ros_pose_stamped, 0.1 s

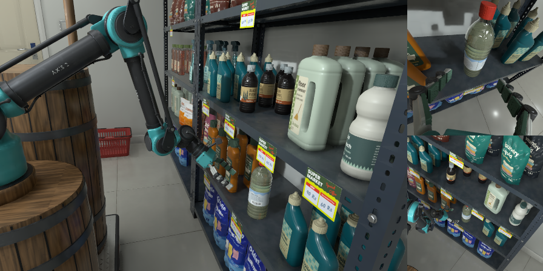R 130 700 631, 39 69 -61, 87 -49 0, 104. Camera 937 312 1130, -90 29 -34, 29 95 4
pose: {position: {x: 0.1295, y: 0.6995, z: 0.6308}, orientation: {x: -0.776, y: -0.452, z: -0.380, w: 0.220}}
gripper: {position: 0.1040}

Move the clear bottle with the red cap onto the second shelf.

pose: {position: {x: 0.1226, y: 0.6866, z: 0.6335}, orientation: {x: -0.778, y: -0.452, z: -0.378, w: 0.218}}
